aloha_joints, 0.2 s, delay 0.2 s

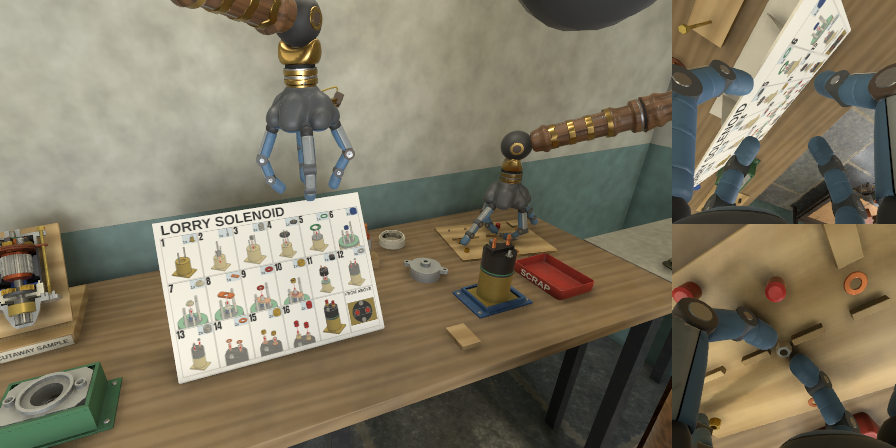R joints 50 67 -112 91 -115 70 43, 649 -253 10, 0 0 -100, -99 -12 0, 24, tips 0 -22 163, 146 0 158, 0 22 163, -146 0 157. L joints 78 98 -99 129 -90 78 -49, 505 384 319, 0 0 -100, -17 -99 0, 83, tips 0 51 179, 52 0 179, 0 -51 178, -52 0 179. Torso joints 457. Base. Camera -191 553 569, 86 -28 -43, -32 -95 -3
[1.368, 1.704, -1.727, 2.258, -1.571, 1.365, -0.858, 0.43, 0.000, 0.051, 0.179, 0.052, 0.000, 0.179, 0.000, -0.051, 0.178, -0.052, 0.000, 0.179, 0.869, 1.173, -1.949, 1.597, -2.005, 1.230, 0.755, 0.13, 0.000, -0.022, 0.163, 0.146, 0.000, 0.158, 0.000, 0.022, 0.163, -0.146, 0.000, 0.157, 0.457, 0.000, 0.000, 0.000]

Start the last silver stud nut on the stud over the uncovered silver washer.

[1.368, 1.704, -1.727, 2.258, -1.571, 1.365, -0.858, 0.43, 0.000, 0.051, 0.179, 0.051, 0.000, 0.179, 0.000, -0.051, 0.178, -0.052, 0.000, 0.179, 0.870, 1.173, -1.948, 1.597, -2.004, 1.231, 0.754, 0.04, 0.000, -0.013, 0.163, 0.146, 0.000, 0.158, 0.000, 0.014, 0.163, -0.146, 0.000, 0.157, 0.457, 0.000, 0.000, 0.000]
